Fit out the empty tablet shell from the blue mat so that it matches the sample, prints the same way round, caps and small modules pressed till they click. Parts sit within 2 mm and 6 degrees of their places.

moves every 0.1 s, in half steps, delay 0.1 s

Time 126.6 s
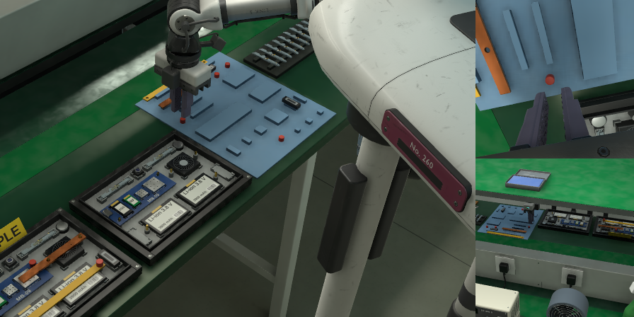C542 R489752567500600499577500436017e579675562

hold
hold
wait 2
R500508500500500500504
R498516500
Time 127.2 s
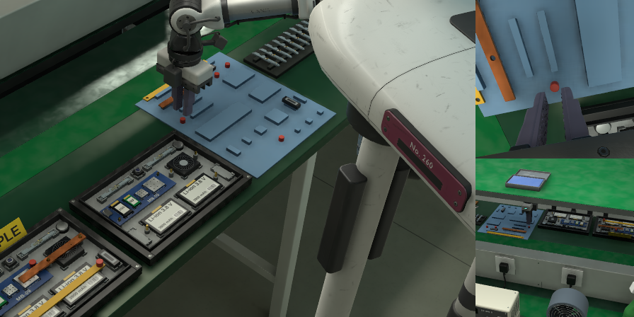C542 R490752567500600500577500436017e579675562

R498518500
R500516500
R500514500
R500514500
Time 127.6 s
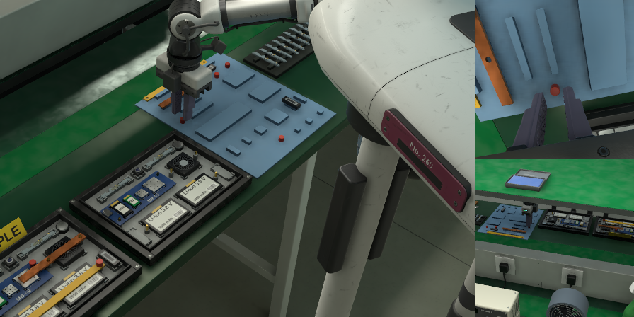C542 R490755567500600500577500436021e578677562

R500514500
R500512500
R500508500
hold
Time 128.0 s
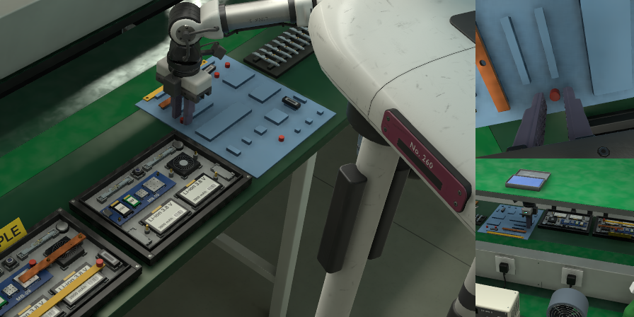C542 R490758567500600500577500436021e578678562

hold
hold
R500500500500500500479
hold
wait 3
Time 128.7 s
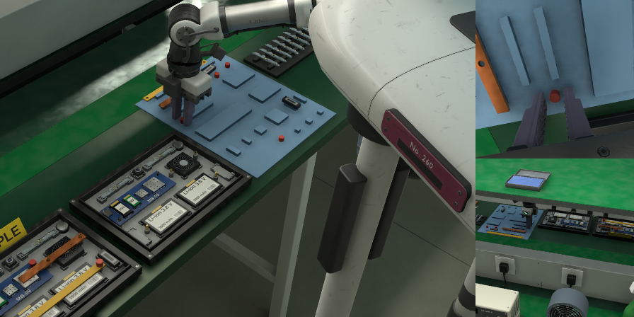C542 R490758567500600500577500436012e578678562

hold
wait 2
R500488500
R500466500
R497452487
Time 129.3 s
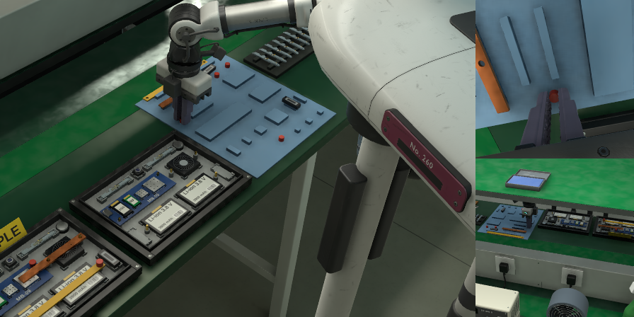C542 R490757567500600500577500436011e579677562

R489450463
R480460437
R472474415
R467486401
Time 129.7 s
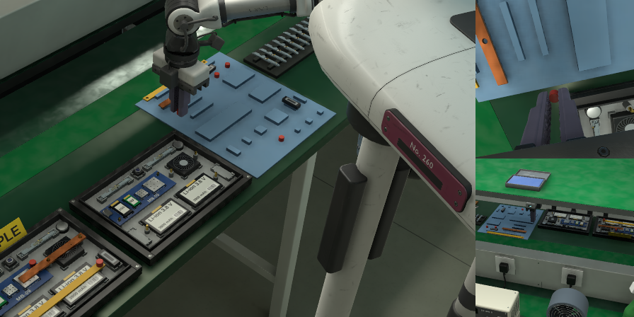C542 R487747558500600500577500436011e575672562

R466494397e453500501
R466498397
R466502397
R466504397
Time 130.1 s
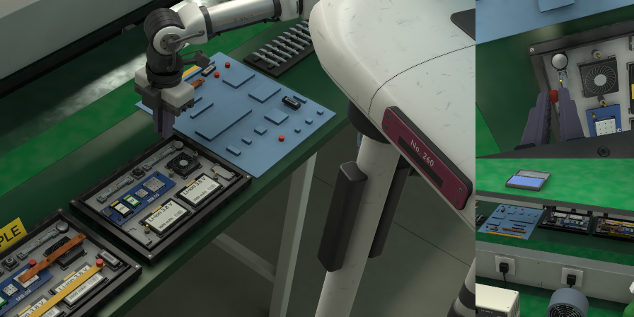C542 R480746536500600500577500436011e564671561

R466504397
R467506399
R468508398
R467510399
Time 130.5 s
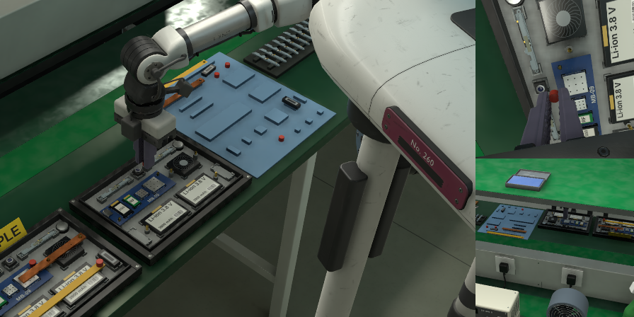C542 R473747515500600500577500436011e548672559

R467510403
R470510414
R477508430
R485506452
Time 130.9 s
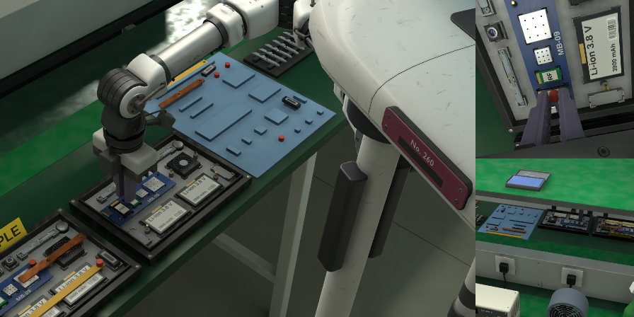C542 R467749495500600500577500436011e533673553

hold
hold
R500500502
hold
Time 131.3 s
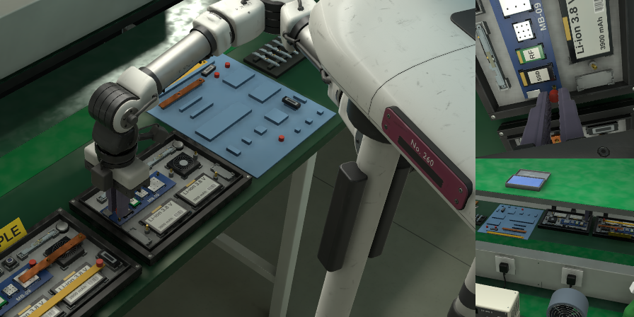C542 R465750491500600500577500436011e531673552

R500502500
R500510500
R500514502
R500514502
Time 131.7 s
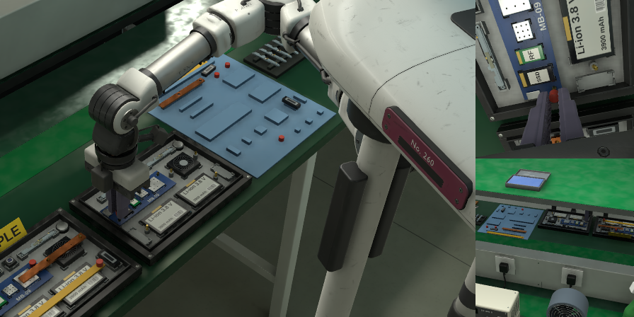C542 R465751491500600500577500436011e531674552

R500512500
R500510500
R500510500
R500510500
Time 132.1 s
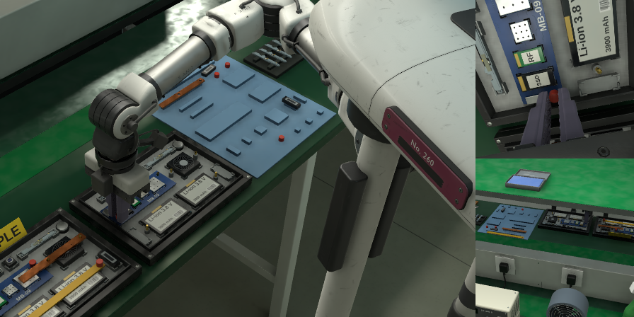C542 R465753491500600500577500436011e531675552

R500514500
R500514500
R500520500
R500528502
